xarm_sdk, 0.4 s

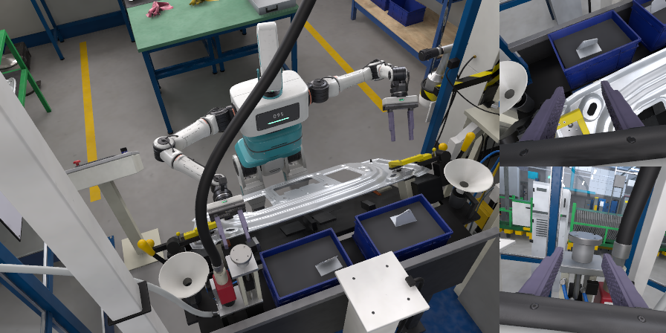R 712 -366 376, 100 -4 0, -4 -100 0, 64. L 463 416 313, 69 -23 -69, -31 -95 0, 60. Base. Camera 1440 -454 1492, -67 15 -73, 32 94 -10
right.set_servo_cartesian([712.0, -365.5, 375.9, 143.0, -89.9, 34.7])
right.set_gripper_position(426)
left.set_servo_cartesian([463.0, 416.3, 313.3, 179.8, -46.3, -18.2])
left.set_gripper_position(400)
base.move(0.0, 0.0, 0.0)

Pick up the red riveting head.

right.set_servo_cartesian([726.7, -367.1, 375.9, 156.7, -89.9, 21.1])
right.set_gripper_position(427)
left.set_servo_cartesian([462.9, 416.5, 313.4, 179.8, -46.3, -18.2])
base.move(0.2, 0.0, 0.0)
